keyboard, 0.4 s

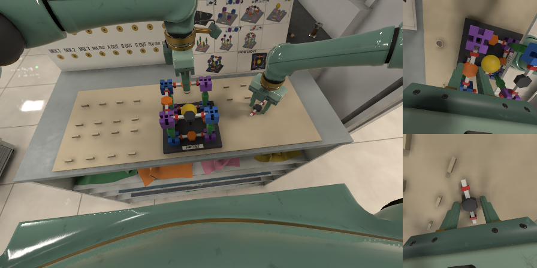R 222 489 387, 0 100 1, 74 0 -67, 44. L -47 343 365, 0 100 1, 14 1 -99, 28. Base. Camera 1390, 0 88 48, 100 0 0

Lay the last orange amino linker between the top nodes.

R> s1 x40 L> w1 z13
